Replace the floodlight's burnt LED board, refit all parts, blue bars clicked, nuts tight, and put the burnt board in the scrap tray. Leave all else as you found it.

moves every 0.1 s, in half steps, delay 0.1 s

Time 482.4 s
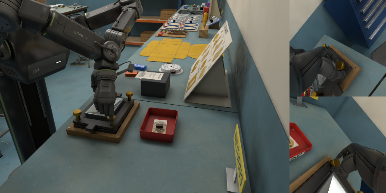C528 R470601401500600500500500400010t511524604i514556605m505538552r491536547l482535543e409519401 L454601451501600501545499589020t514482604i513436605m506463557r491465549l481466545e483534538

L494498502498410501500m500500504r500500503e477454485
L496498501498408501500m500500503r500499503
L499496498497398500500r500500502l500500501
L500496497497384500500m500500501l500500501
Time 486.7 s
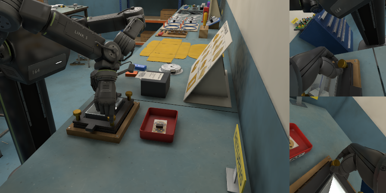C528 R471601401500600501499501400011t515522604i513554605m506538552r491536547l482535543e409518402 L455601449500600499595500531005t512471603i513447605m506462553r492465548l482466543e487547527

Rt495514496i502488496 L493498516503504500500r499499499
hold
Rt496510497i501491497 L493496516t501496499i502510497
R494496505t499503499i500497499 Lt500499500i500503500r501500500
R495494504t500499500i500501500 L493494516t500501500i500499500
R495492504t500499500i500501500 L493492516t500501500
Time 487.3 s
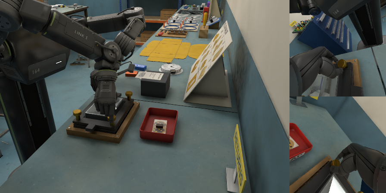C528 R471601401500600500499500400011t516522604i513555605m506538552r491536547l482535543e409518402 L455601449500600499596500528005t512471603i512445605m506462553r491464547l482465543e486547527

R497488503t499498500i500501500 L496490508t502501500i500501499
R498484501t500497500i500501500 L498484504t503500499i501501499
R498474501500496500500t499493500i500504500m500499502r500500501l500500501 L500474503503498500500t503505500i501497499m500501502r500501501l500501501
R496462498500480500500t498490500i500510500m500499505 L505458506503486500500t503514501i501491500m500501505r499500503l500502504
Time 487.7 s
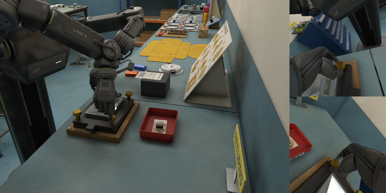C528 R470600401500600500499500400015t516520604i513559605m506538552r491536547l482535543e408517402 L454600451500600499596500527012t511475603i512441605m506462553r492464547l482465543e486547527

R492454494500460500500m500499507r500498505l500499504 L512448511502470499500t501514501i500490500m500502506r499501503l500501503
R488456486500436500500t498495500i500505500m500499506r500499503l500499503 L524452516500448500500t500509501i500494500m499501506r500501506l501502503e493468558
R483464480500420500500m500500505 L535460520500430500500m499500505l501501503e489464574
R480472475500410500500r500500502l501499503e410512417 L543472524500418500500r500501504e485466585
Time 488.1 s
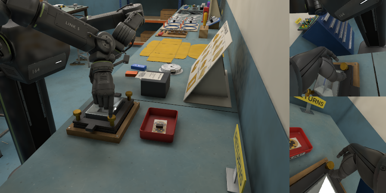C528 R470593400500600500518500402028t514511604i513568605m506536559r492534551l482534546e402514398 L456593452500600500591500541028t513488604i513431605m506464559r492465551l482467546e486543532

R477478472499406498500e400546393 L546476527500414500500e481468583
R476480471499406498500e396576384 L549480527500414500500l500500501e477468582
R476482468499406498500r500500502l500500501e396590394 L549480527500414500500r500500501l500500501e473466574
R475482466499406498500l500500501 L549480527500414500500l500500501e469460565
